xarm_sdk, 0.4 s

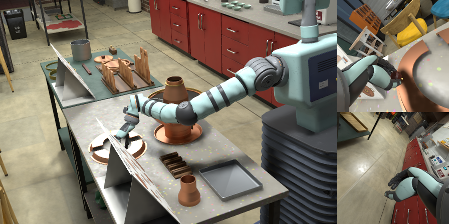R 502 -413 839, 0 0 -100, 96 -29 0, 14, tips 12 26 104, 18 53 106, 4 53 105. L 427 667 804, 2 1 -100, 33 -94 0, 17, tips 13 -25 104, 17 -56 105, 3 -54 104. Base. Camera -977 1246 1687, 78 -45 -44, -53 -85 -7
right.set_servo_cartesian([502.4, -412.7, 838.7, -179.9, 0.1, 73.1])
right.set_gripper_position(144)
right.move_thumb(12.4, 26.3, 104.3)
right.move_index(17.9, 52.5, 105.6)
right.move_middle(3.6, 52.6, 105.5)
left.set_servo_cartesian([426.7, 666.5, 803.6, -180.0, -0.9, 19.1])
left.set_gripper_position(181)
left.move_thumb(12.7, -25.4, 104.2)
left.move_index(17.2, -56.4, 105.0)
left.move_middle(3.1, -53.9, 104.4)
base.move(0.0, 0.0, 0.0)

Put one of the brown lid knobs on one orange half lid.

right.set_servo_cartesian([502.4, -412.7, 838.8, -179.8, 0.2, 73.1])
right.set_gripper_position(151)
right.move_thumb(12.5, 26.9, 104.3)
right.move_index(18.0, 52.9, 105.4)
right.move_middle(3.6, 52.5, 105.5)
left.set_servo_cartesian([427.3, 666.0, 801.3, -179.5, -1.2, 20.4])
left.set_gripper_position(21)
left.move_thumb(15.3, -49.4, 94.6)
left.move_index(16.8, -37.2, 97.7)
left.move_middle(3.2, -48.1, 102.3)
